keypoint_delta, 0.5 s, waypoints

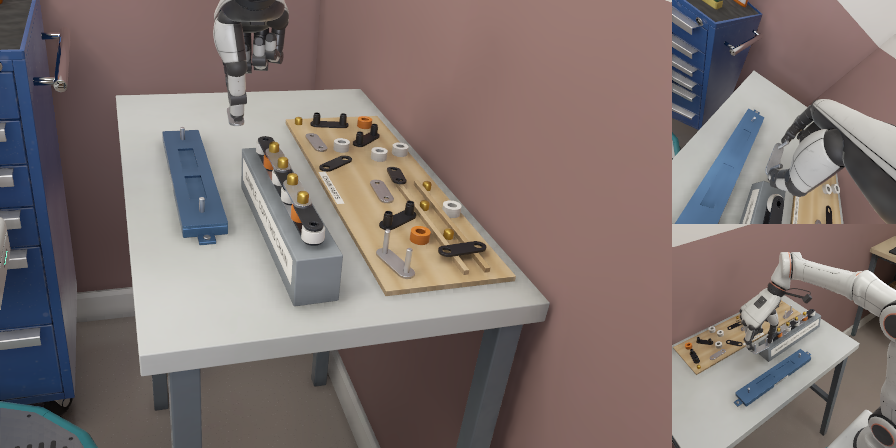R -124 404 1044, 1 100 0, -18 0 98, 33, tips 21 29 177, 21 105 178, 9 64 89, -14 61 80, -31 60 72. Base. Camera 1392, 4 51 86, 100 -8 0

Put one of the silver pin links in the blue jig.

R424569521498500516495500484t501510499i501490498m500500500r500500500l501500500 B500500500
